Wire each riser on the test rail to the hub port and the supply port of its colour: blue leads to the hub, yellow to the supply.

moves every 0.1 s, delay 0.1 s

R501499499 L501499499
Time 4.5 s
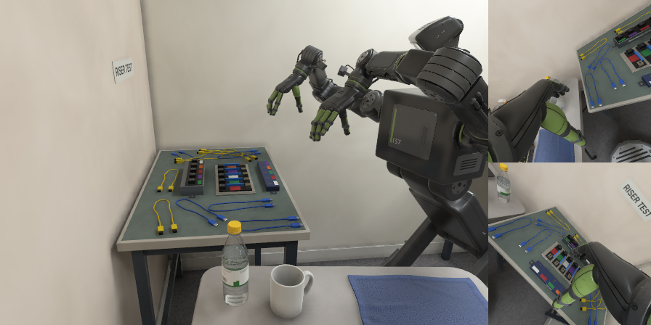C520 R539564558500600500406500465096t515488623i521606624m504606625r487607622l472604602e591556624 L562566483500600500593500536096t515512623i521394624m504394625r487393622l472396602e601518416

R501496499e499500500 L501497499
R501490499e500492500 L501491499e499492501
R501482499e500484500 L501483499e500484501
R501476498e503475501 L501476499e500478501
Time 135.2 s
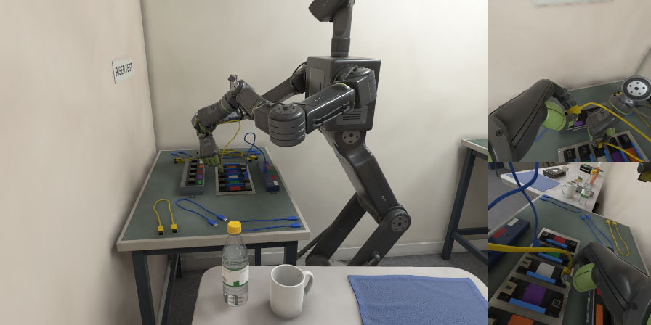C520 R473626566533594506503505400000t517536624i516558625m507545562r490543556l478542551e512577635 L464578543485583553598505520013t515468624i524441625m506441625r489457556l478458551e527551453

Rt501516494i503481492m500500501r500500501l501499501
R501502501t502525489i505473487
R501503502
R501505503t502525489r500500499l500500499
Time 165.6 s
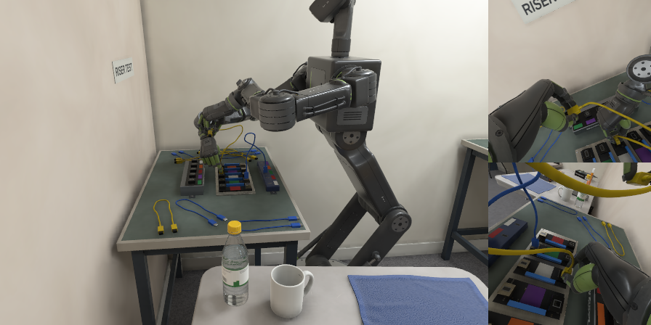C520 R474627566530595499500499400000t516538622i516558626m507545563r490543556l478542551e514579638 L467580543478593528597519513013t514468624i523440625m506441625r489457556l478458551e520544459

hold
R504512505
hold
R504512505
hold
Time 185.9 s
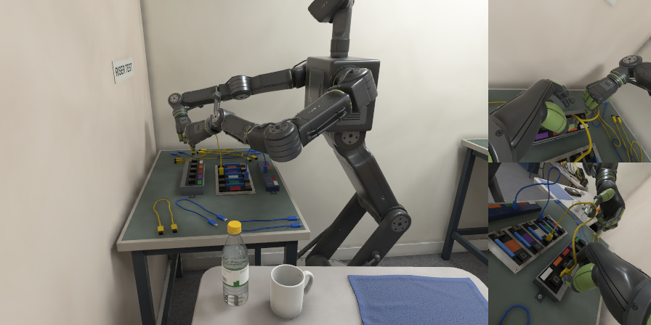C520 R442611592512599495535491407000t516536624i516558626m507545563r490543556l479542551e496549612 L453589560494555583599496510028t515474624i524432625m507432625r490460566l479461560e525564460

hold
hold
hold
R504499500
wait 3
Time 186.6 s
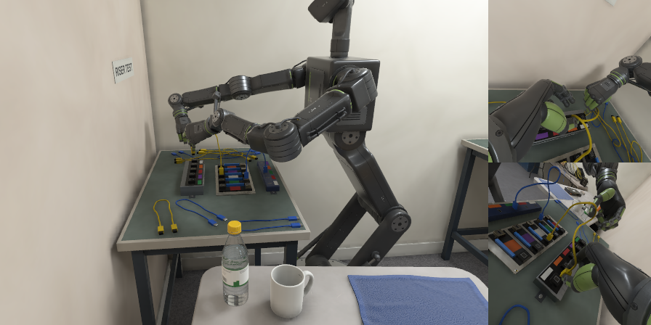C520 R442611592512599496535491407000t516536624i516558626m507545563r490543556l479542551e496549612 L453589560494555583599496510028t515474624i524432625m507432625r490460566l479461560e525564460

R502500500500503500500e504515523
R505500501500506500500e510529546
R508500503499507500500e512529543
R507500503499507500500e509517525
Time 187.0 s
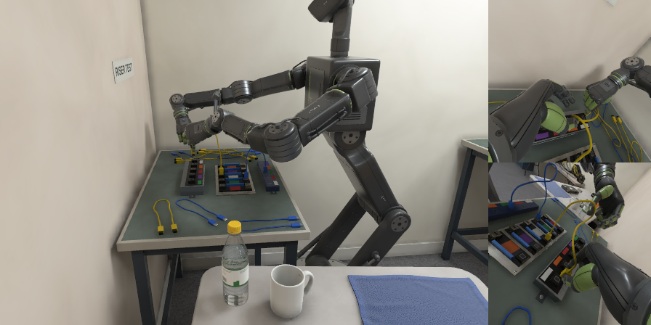C520 R443612592512599495529491405000t516536624i516558626m507545563r490543556l479542551e500558626 L453588560494555583599496510028t515474624i524432625m507432625r490460566l479461560e526564460

R505502501499508499500
R504503500499511499500
R503505501498512499500
R502506501499508500500
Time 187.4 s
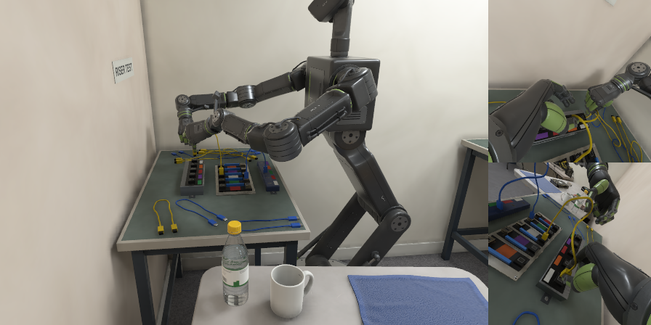C520 R444614593512599491514489402000t516536624i516558626m507545563r490543556l479542551e504564634 L453589560494555583599496510028t515474624i524432625m507432625r490460566l479461560e525564460

R502505500
R502504500500500500500
R502504500
R501503499
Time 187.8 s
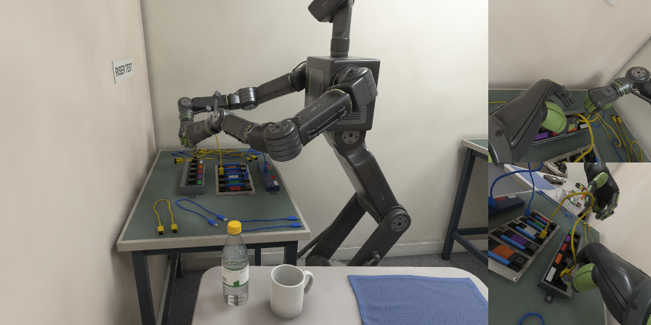C520 R444617593512599490512489401000t516536624i516558626m507545563r490543556l479542551e505565635 L453589560494555583599496510028t515474624i524432625m507432625r490460566l479461560e525564460

R502502500
R502501500
hold
hold
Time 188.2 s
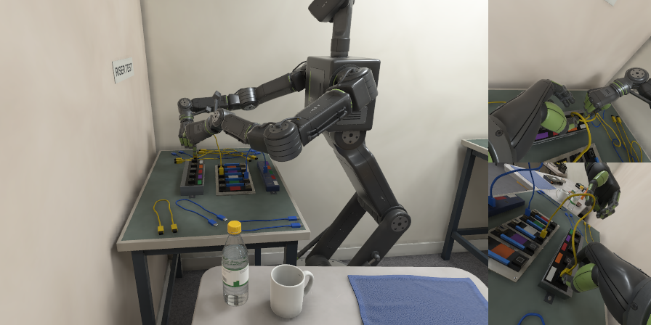C520 R444617593512599490512489401000t516536624i516558626m507545563r490543556l479542551e505565634 L453589560494555583599496510028t515474624i524432625m507432625r490460566l479461560e525564460

R502497500i503487495
R502492500
R502485499
R502481499
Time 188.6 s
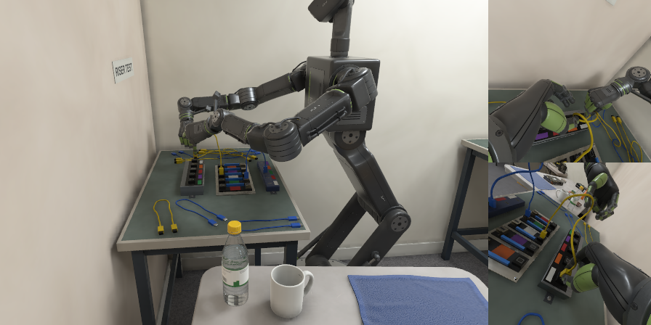C520 R444614593512599490512489401000t515536624i517557626m507545563r490543556l479542551e505565635 L453589560494555583599496510028t515474624i524432625m507432625r490460566l479461560e525564460

R502485500
R502492500
hold
hold
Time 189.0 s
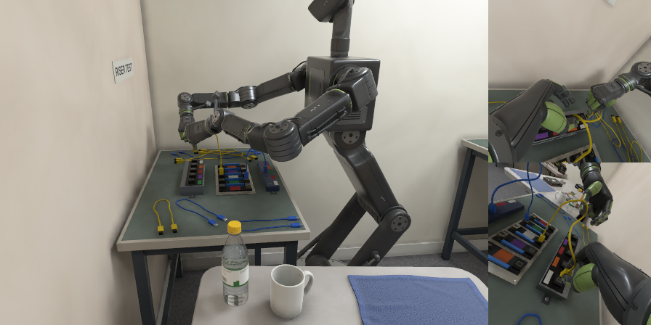C520 R444611593512599490512489401000t515536624i518557626m507545563r490543556l479542551e505564637 L453589560494555583599496510028t515474624i524432625m507432625r490460566l479461560e525564460

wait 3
R500499499
Rt502511497i500488496
hold
hold
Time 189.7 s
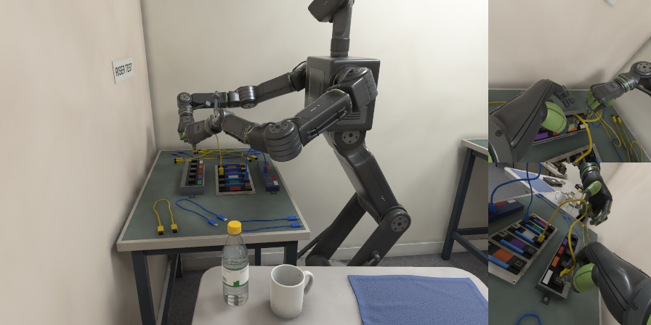C520 R444611593512599490512489401001t515536624i516558626m507545563r490543556l479542551e504564636 L453589560494555583599496510028t515474624i524432625m507432625r490460566l479461560e525564460

hold
R501503499501503500500
R500507498502507501500
R500509498503509501500
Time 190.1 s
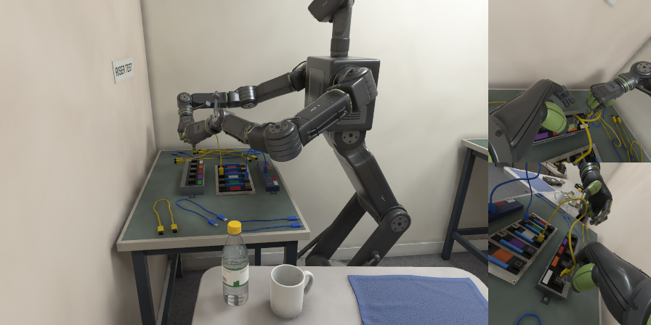C520 R444612593512599491509490401001t515536624i516557626m507545563r490543556l479542551e505565637 L453589560494555583599496510028t515474624i524432625m507432625r490460566l479461560e525564460

R501508499502508501500
R501505499501505500500
hold
hold
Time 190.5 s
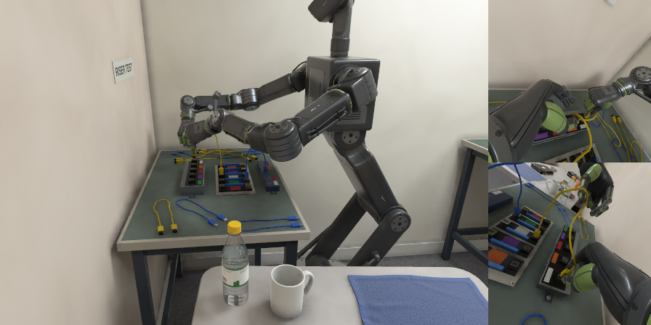C520 R443615592510599492500492400001t515536624i516557626m507545563r490543556l479542551e507567639 L453589560494555583599496510028t515474624i524432625m507432625r490460566l479461560e525564460

hold
hold
R501500499500494500500
R501501498500489499500
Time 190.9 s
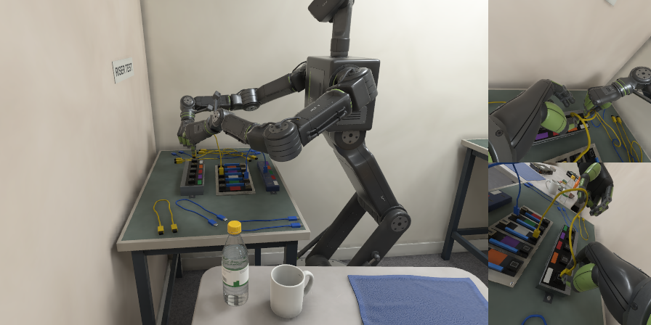C520 R443616592511599493503492400001t515535624i516557626m507545563r490543556l479542551e506566637 L453589560494555583599496510028t515474624i524432625m507432625r490460566l479461560e525564460

R501500497501491499500
R501500498
R502501500
R502502501
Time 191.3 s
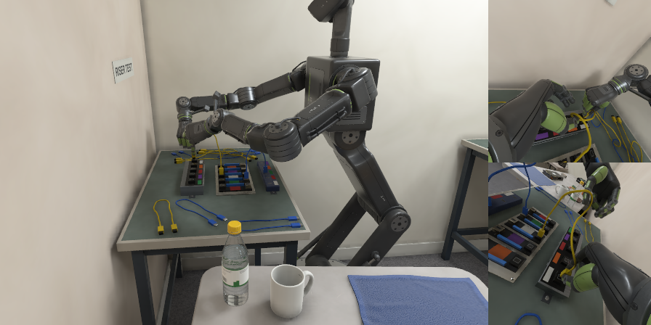C520 R443616592512599495511493401001t515536624i516557626m507545563r490543556l479542551e504564632 L453589560494555583599496510028t515474624i524432625m507432625r490460566l479461560e525564460

R502503501
R502503500
R503504500
R503504500
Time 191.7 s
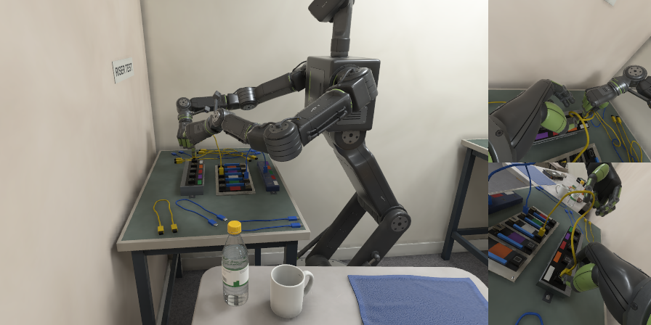C520 R443617592512599494511493401000t516536624i516557626m507545563r490543556l479542551e504565632 L453589560494555583599496510028t515474624i524432625m507432625r490460566l479461560e525564460

R502504500
hold
hold
R502505501t500514496i502486495
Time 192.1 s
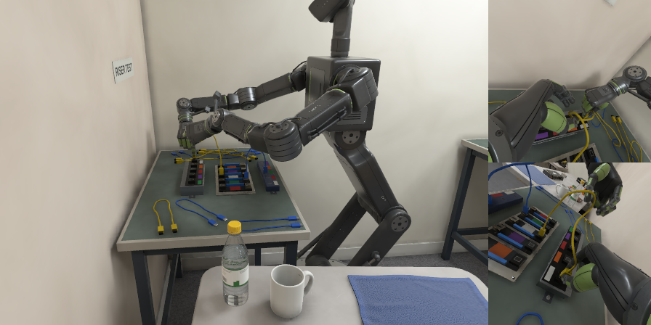C520 R443618592512599494511493401000t516536624i516557626m507545563r490543556l479542551e504565632 L453589560494555583599496510028t515474624i524432625m507432625r490460566l479461560e525564460

R502506501t501517494i503483493
R503505501i503482493
hold
hold
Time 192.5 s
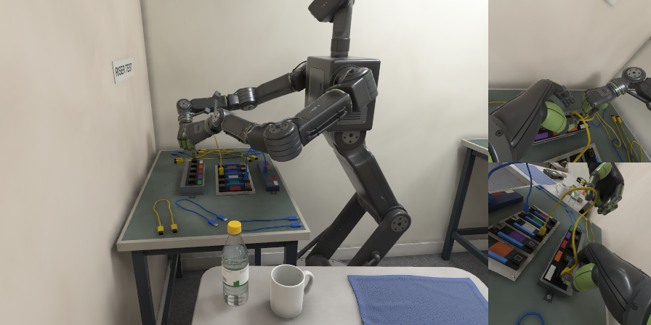C520 R443619592512599494511493401000t516536624i516557626m507545563r490543556l479542551e504565632 L453589560494555583599496510028t515474624i524432625m507432625r490460566l479461560e525564460

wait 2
Rt502524490i505475488l500500501
R502504501t502526488i505472486
R502505501t502527488
R503506501i505472486
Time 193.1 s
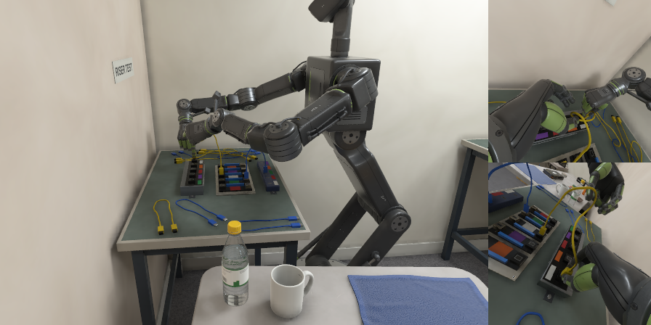C520 R443619592512599494511493401000t516537624i517557626m507545563r490543556l478542551e504565632 L453589560494555583599496510028t515474624i524432625m507432625r490460566l479461560e525564460

R503507501
R503508501
R503509501
R503510501
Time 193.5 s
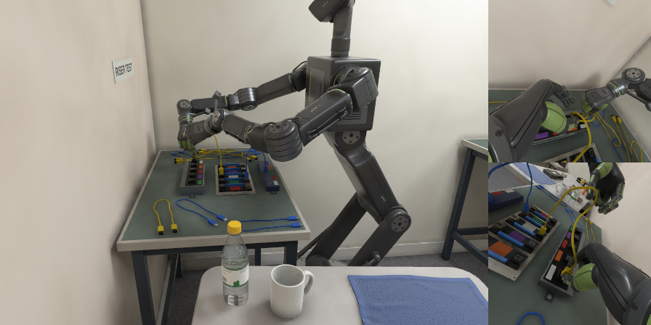C520 R443619592512599494511493401000t516537624i517557626m507545563r490543556l478542551e504565632 L453588560494555583599496510028t515474624i524432625m507432625r490460566l479461560e525564461

hold
hold
hold
R503511501t503529487i506469484
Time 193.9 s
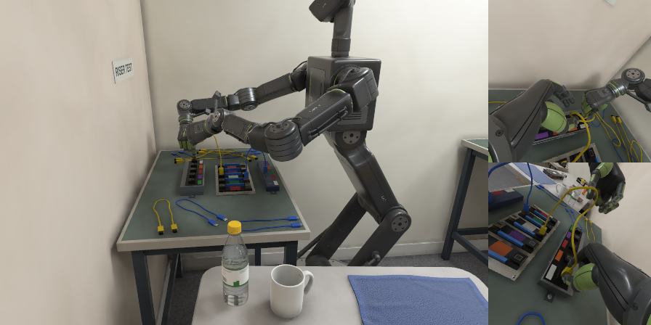C520 R443620592512599494511493401000t516537624i517557626m507545563r490543556l478542551e504565631 L453588560494555583599496510028t515474624i524432625m507432625r490460566l479461560e525564461

R502512502t503529486i506468483l500500499
R503513502t503530485
R503510502
hold
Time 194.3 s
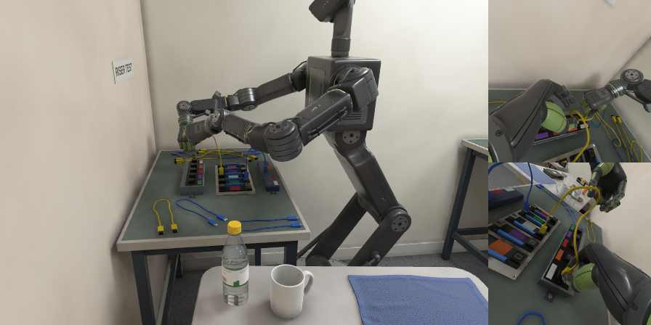C520 R443621592512599494511492401000t516537623i516557626m507545563r490543556l478542550e504565631 L453588560494555583599496510028t515474624i524432625m507432625r490460566l479461560e525564461

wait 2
R502504501
R501498500
R501497500
R502496500
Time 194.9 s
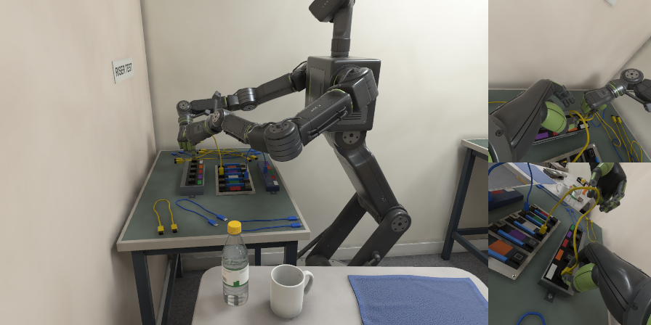C520 R443620592513599495511493401000t516537624i516557626m507545563r490543556l478542550e504565631 L453589560494555583599496510028t515474624i524432625m507432625r490460566l479461560e525564461

hold
hold
R501498500
R501499500t503523490i505476489
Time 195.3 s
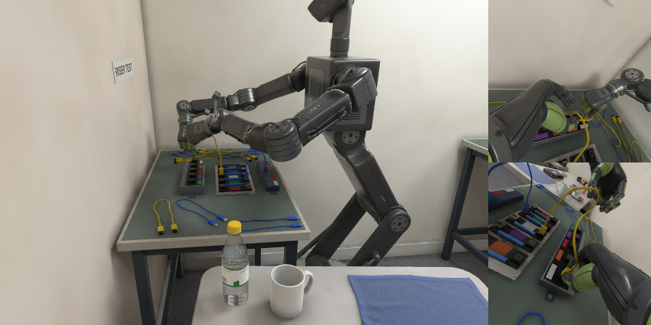C520 R443620592512599495511493401000t516537624i516557626m507545563r490543556l478542550e504566631 L453589560494555583599496510028t515474624i524432625m507432625r490460566l479461560e525564460

Rt501508497i502491497
Rt500499500i500501500
Rt500497500i500503500
Rt500495500i499504500
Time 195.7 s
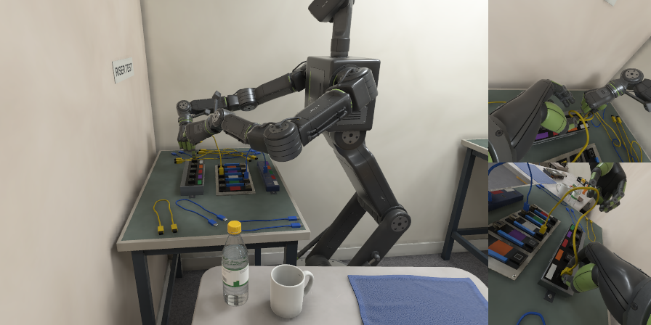C520 R443620592512599494511493401002t516535624i516559626m507545563r490543556l478542550e504565631 L453589560494555583599496510028t515474624i524432625m507432625r490460566l479461560e525564460

Rt499489500i499510499m500501503r500499502l501498504
Rt499491500m500499504r500498506l500499503
Rt500495501i500505500m500499508r500499504l501498505
Rm499500505l500499503
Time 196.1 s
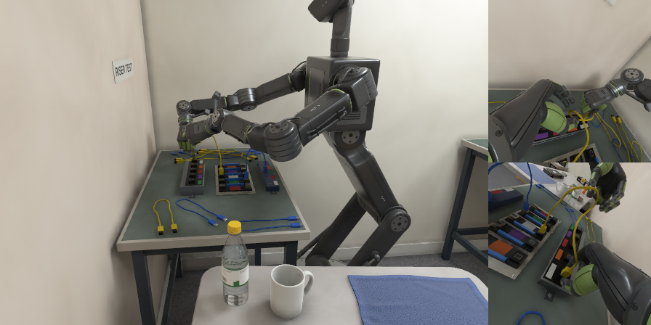C520 R443620592512599495511493401016t515526624i515569625m507544566r490541560l478540554e504565631 L453589560494555583599496510028t515474624i524432625m507432625r490460566l479461560e525564460

R502493500m499500506r500500502
R502485500m500499503l500500502
R500475499m500500503
R498468499r500500502l501500502
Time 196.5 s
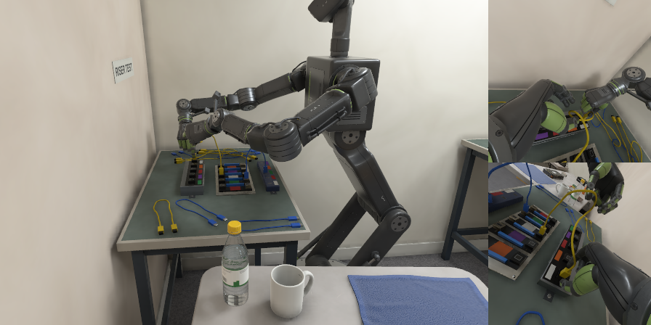C520 R443617592512599495511493401016t515525625i515569626m506543573r490541562l478539557e504564633 L453589560494555583599496510028t515474624i524432625m507432625r490460566l479461560e525564460

R496461500
R494456502r500500502l500500502
R493452505
R494452509r500499501l500500501
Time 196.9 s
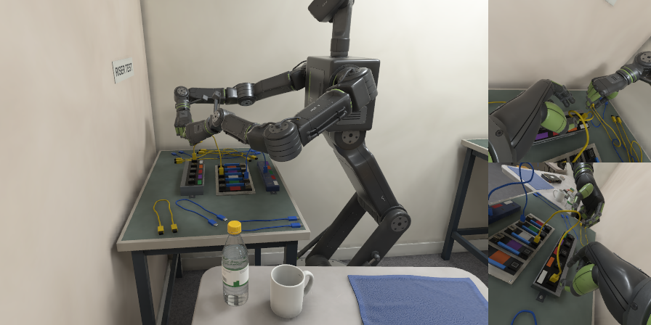C520 R440600593512599495510493401016t515525625i515569626m506544574r490541565l479539559e501556633 L453589560494555583599496510028t515474624i524432625m507432625r490460566l479461560e525564460

R495455513r500499501
R498460513 L501498498
R511470507504500498500 L500493489496499500500
R525479501508502496500e507502522 L498489477493499499500
